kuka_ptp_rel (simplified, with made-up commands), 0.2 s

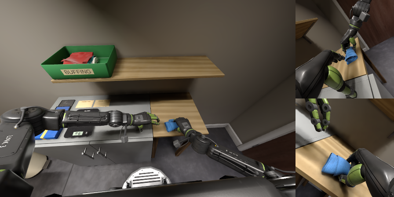R joints -5 55 -41 124 -22 -44 75, 392 -215 827, 37 9 -93, 92 11 38, 11, tips 15 28 124, 15 65 126, 7 44 69, -10 41 62, -22 40 56. L joints 72 36 -109 109 54 -9 11, 374 -41 878, 8 -36 -93, -18 91 -37, 96, tips 15 12 123, 21 -101 126, 4 -106 125, -12 -106 121, -28 -102 104. Torso joints 474. Base. Camera 101 -7 1441, 67 -5 -74, -8 -100 0

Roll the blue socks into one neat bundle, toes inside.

R: PTP_REL {A1 0.00, A2 0.11, A3 0.03, A4 0.10, A5 0.06, A6 -0.05, A7 0.01}
R: GRIP(5.5)
R: SET_thumb({thumb_x 0.9, thumb_y 3.6, thumb_z -1.3})
R: SET_index({index_x 0.4, index_y -3.4, index_z -1.1})
R: SET_middle({middle_x -0.9, middle_y -0.2, middle_z 1.2})
R: SET_ring({ring_x 0.1, ring_y 0.1, ring_z 1.0})
R: SET_little({little_x 0.0, little_y -0.1, little_z 1.1})
